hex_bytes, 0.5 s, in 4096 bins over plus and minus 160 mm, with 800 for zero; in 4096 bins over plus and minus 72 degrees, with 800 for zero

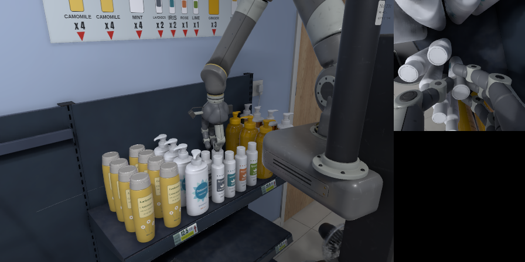R 60 405 996, 0 99 11, -24 -11 96, 21, tips 0 -21 174, 30 -3 172, 0 24 178, -30 14 178. Base. Camera 601, -1 33 94, 100 3 0

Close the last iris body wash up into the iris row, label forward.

7D77718238047F786DF45800800800800800800800800800800800800800800800
